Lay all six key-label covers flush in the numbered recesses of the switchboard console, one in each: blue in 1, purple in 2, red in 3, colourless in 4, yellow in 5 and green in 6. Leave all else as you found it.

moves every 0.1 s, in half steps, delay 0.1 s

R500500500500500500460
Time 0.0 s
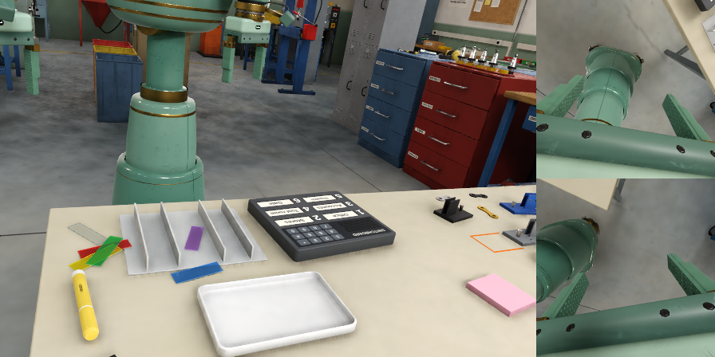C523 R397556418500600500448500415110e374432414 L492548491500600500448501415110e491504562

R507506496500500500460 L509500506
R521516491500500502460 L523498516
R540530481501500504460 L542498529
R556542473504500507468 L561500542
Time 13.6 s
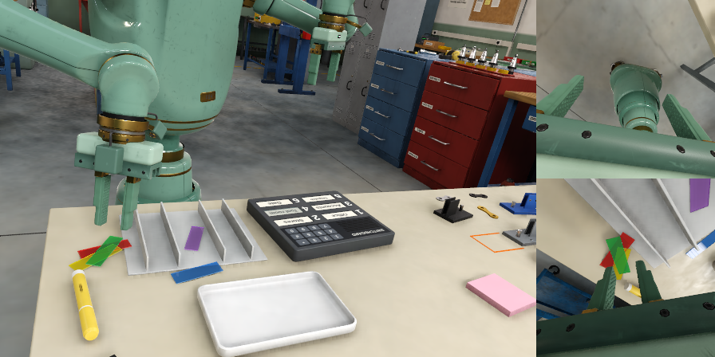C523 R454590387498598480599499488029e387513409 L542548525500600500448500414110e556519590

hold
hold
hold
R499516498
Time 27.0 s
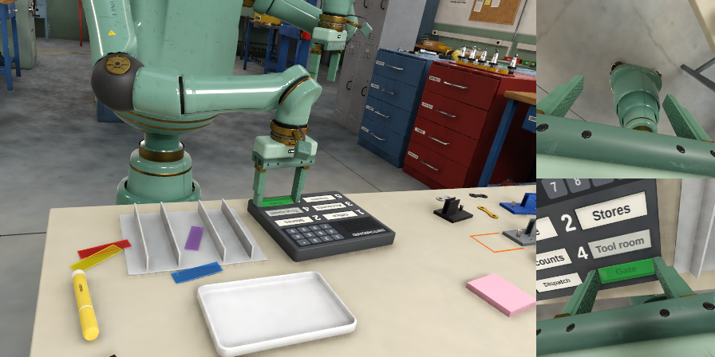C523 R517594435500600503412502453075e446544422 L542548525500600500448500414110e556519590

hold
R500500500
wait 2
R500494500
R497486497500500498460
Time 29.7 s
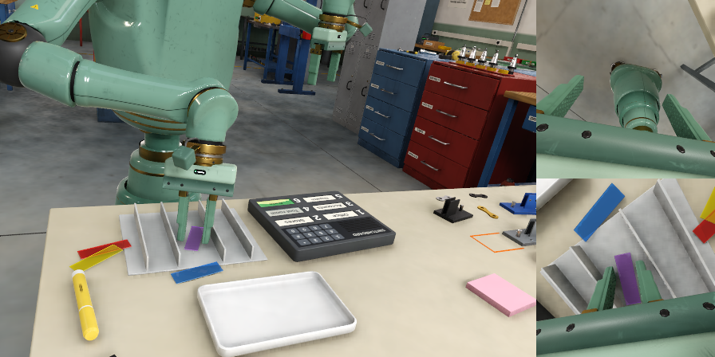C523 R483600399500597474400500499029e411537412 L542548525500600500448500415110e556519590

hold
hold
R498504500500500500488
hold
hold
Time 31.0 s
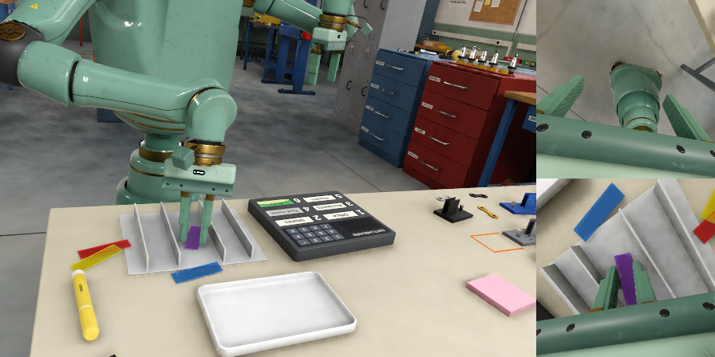C523 R483599399501597474400500499021e411536412 L542548525500600500448500415110e556519590

R504456501
R522460510500486502500
R539468516498470501500
R548482521496450501500
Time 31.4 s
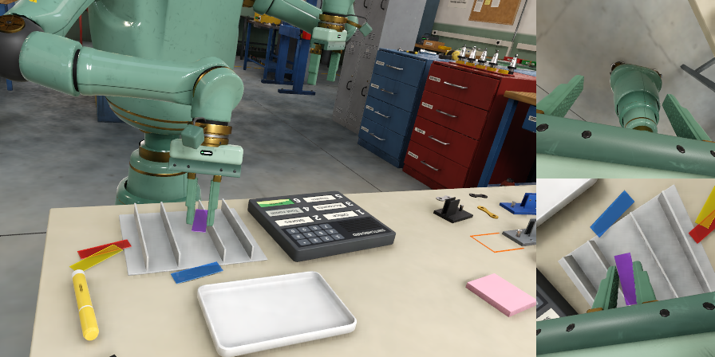C523 R486591400502596474400500491021e412534410 L542548525501600500448500414110e556519590

R552494522496434501500
R552498522496428499500
R552498524495428497500
R554498524495426497500
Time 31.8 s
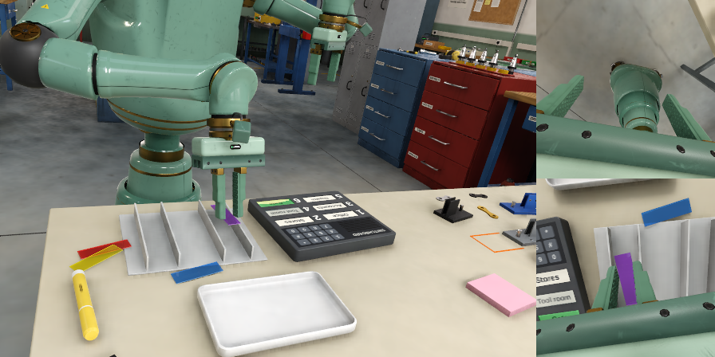C523 R498589405515596475417498444021e417536411 L542548525500600500448500415110e556519590

R552498524495426497500
R551498525495426497500
R551500527497426495500
R549500525497426495500
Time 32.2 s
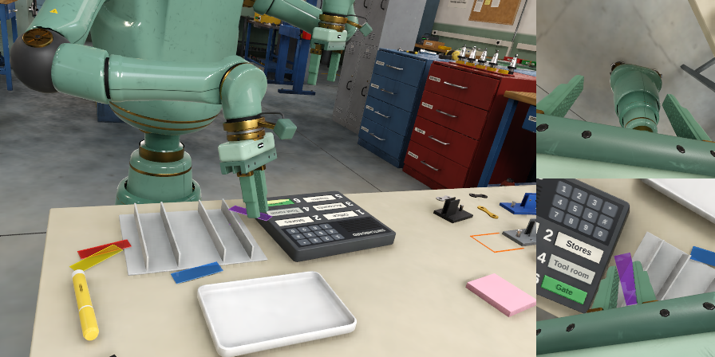C523 R510589410529594484461496408021e421537412 L542548525501600500448500414110e556519590

R549498525498426493500
R547498526500430494500
R545498526500432494500
R539498524499442496500
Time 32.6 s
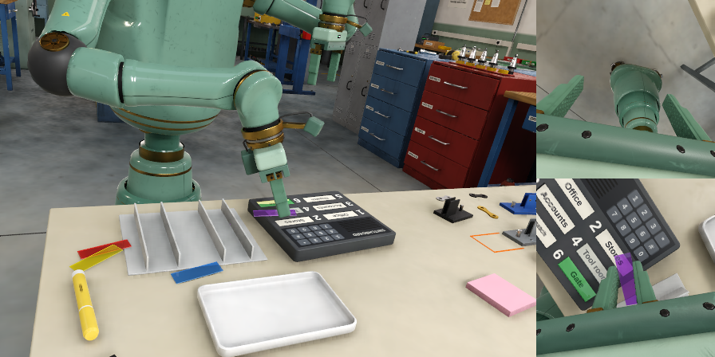C523 R521589416537593501515496401021e427538412 L542548525501600500448500414110e556519590

R536498522499452496500
R530502518499468496500
R526506513499486498500
R515504508500496500500
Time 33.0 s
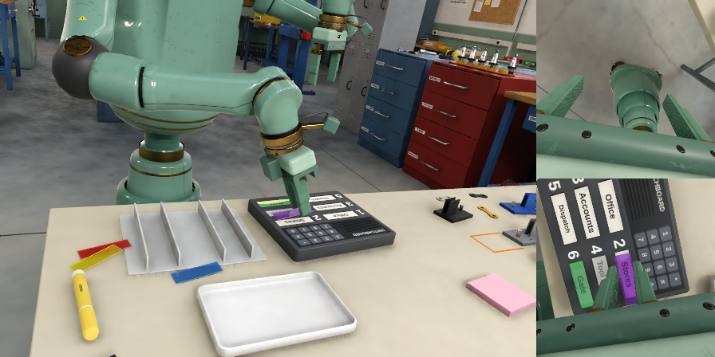C523 R529589420538592513544494411021e435539414 L542548525501600500448500415110e556519590

R503500503500498500500
hold
hold
hold
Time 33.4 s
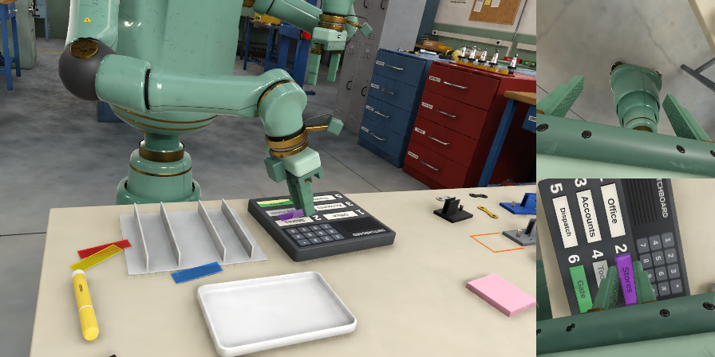C523 R530590421537592513546494411021e437539415 L542548525500600500448500415110e556519590

hold
R498506500
R498512500500502500500
R500512500
R500508500
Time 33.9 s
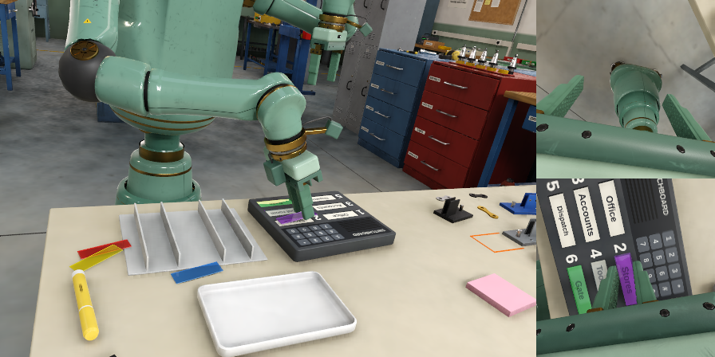C523 R530592421538592513545494411021e437540415 L542548525500600500448500414110e556519590

R496504501
hold
R496500501
R496502501500500502500
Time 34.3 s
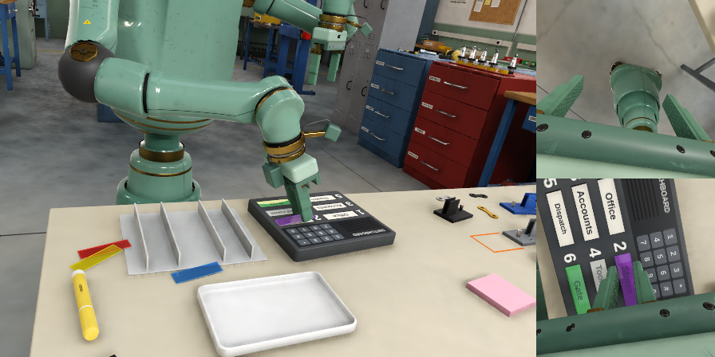C523 R529593421538592513545494411021e436540416 L542548525500600500448500415110e556519590

R496504501502500507500
R498504500504500509500
R498502500502500509500
R498500500500498506510
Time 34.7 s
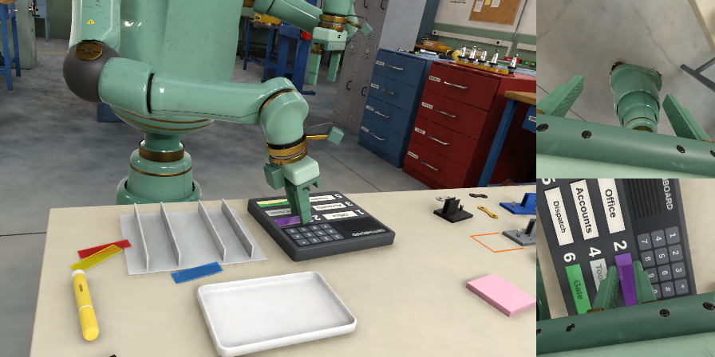C523 R529594421533593515545498411021e438540416 L542548525500600500448500414110e556519590

R500500500500500502508
R500500500500500500500
hold
hold
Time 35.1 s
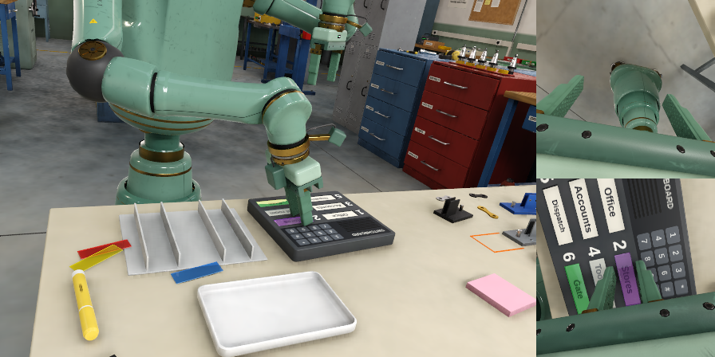C523 R529594421531594515546499411029e439539416 L542548525501600500448500415110e556519590

hold
R498492501
R494486499
R474478487500498502500
R447476474497494505500
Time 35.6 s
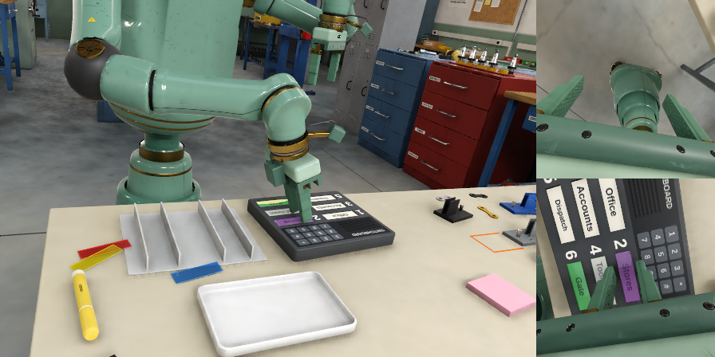C523 R528592420531594515546499411029e439539415 L542548525500600500448500414110e556519590

R417484460493488513500
R395496449491480520500
R387500442488476524500
R383500441488474524500
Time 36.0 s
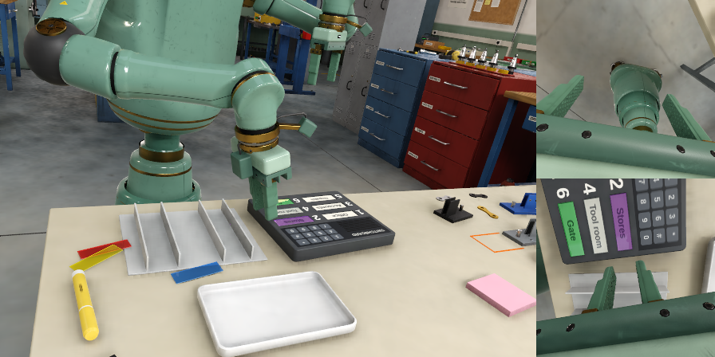C523 R508589410519598511556499417029e427533410 L542548525500600500448500414110e556519590

R383500441486474523500
R383502441484474523500
R383500441482474522500
R385498440482476520500
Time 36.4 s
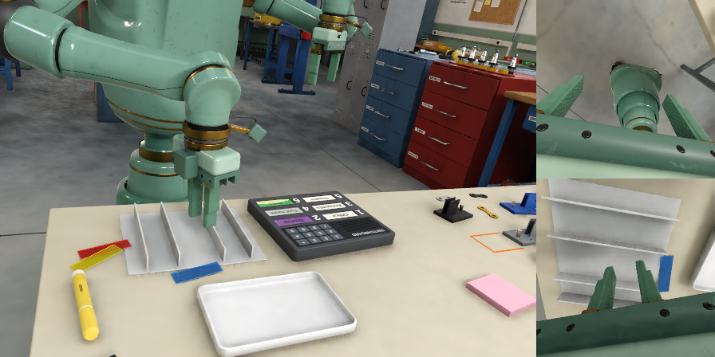C523 R483589398501600502571500430029e413525406 L542548525500600500448500415110e556519590

R389500441482476520500
R396500445483478518500
R413500453486484513500
R433502464490490508500
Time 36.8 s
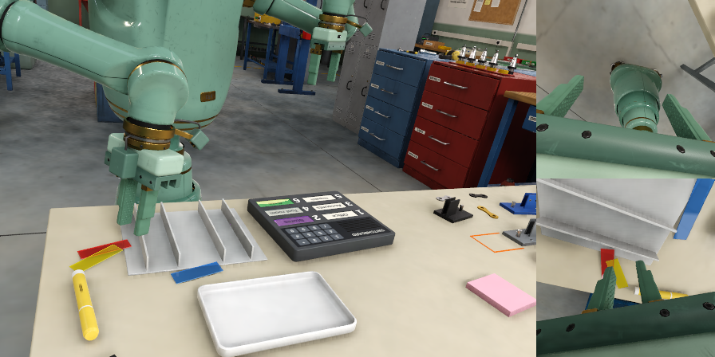C523 R459589385489599488582502442029e398516405 L542548525500600500448500415110e556519590

R454506478
R472510487498498501500
R487508493
hold
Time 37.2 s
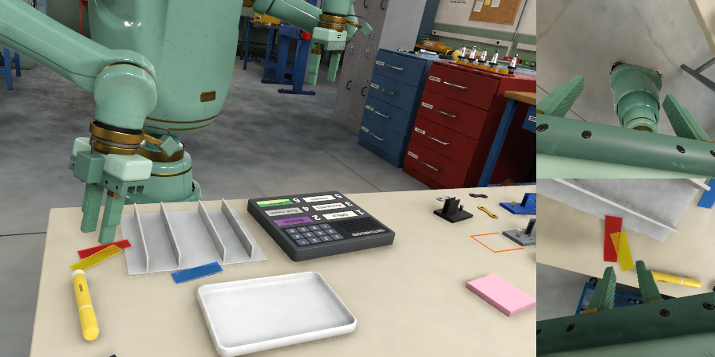C523 R450591381487598484584502445029e392511406 L542548525500600500448500414110e556519590

hold
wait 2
R498514500502500500500
R495530497
R495536495
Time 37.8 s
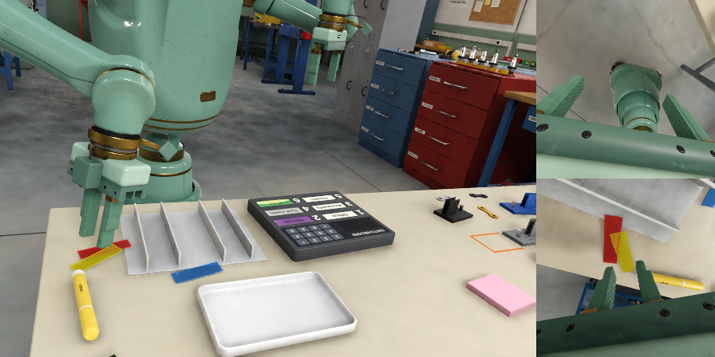C523 R450594380487598485584503445029e393512406 L542548525501600500448500415110e556519590

R495534497
R497524497
R499512498
R498504500
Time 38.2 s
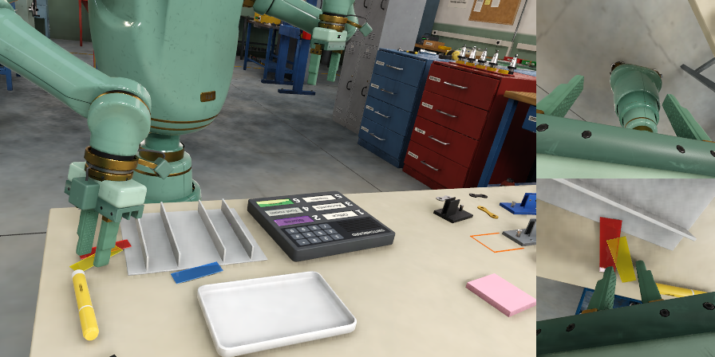C523 R449600379487598485584503445029e394515406 L542548525500600500448500415110e556519590

hold
hold
R500500500500500500487
hold
hold
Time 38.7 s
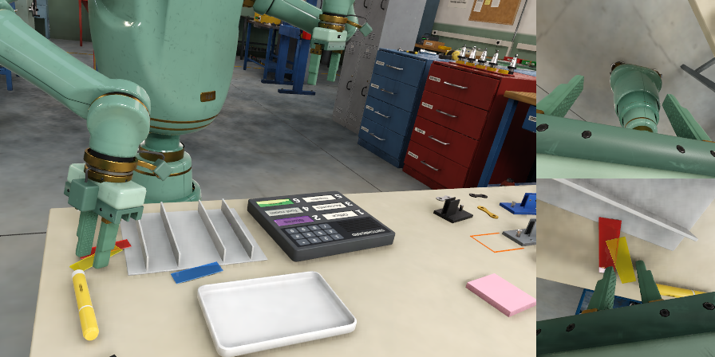C523 R449600379486598485584503445021e394515406 L542548525500600500448500414110e556519590

hold
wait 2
R500498502500500500510
R500496502500500498508
R498494500508500494500
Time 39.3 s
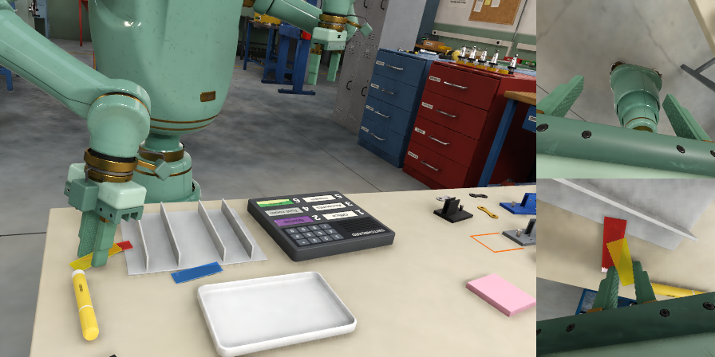C523 R449600379486598485584503445022e394515406 L542548525500600500448500414110e556519590

R498492500520500487500
R498492500532502479500
R499496498540502473500
R501496496538500473500
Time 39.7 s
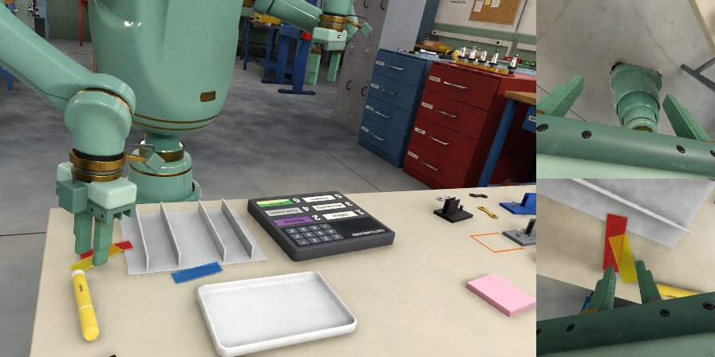C523 R449599379496600499584503445029e392512407 L542548525500600500448500415110e556519590

R500496498531500477500
R500496498523502483500
R499498498518502488500
R498500500510500494500
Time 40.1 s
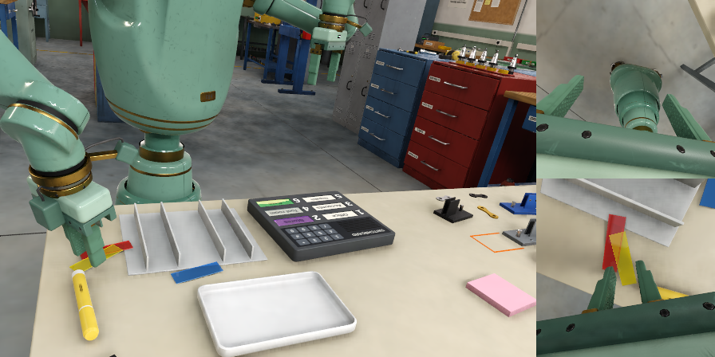C523 R449598379514596523584501445029e391513407 L542548525500600500448500415110e556519590

R498500500
hold
hold
R498504500
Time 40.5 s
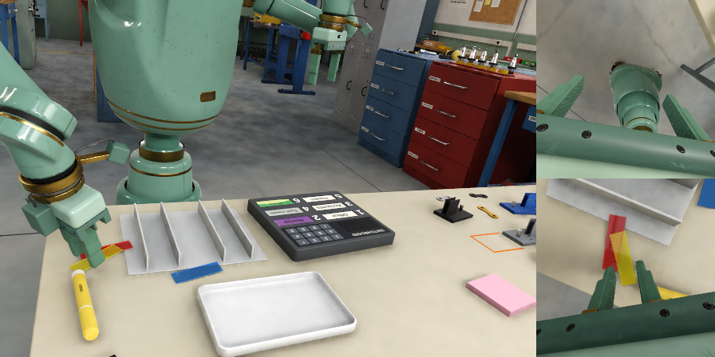C523 R449598378516595527584501445029e392514407 L542548525500600500448500415110e556519590

R498508500
R498508500
R500506500500498500500
R500504500
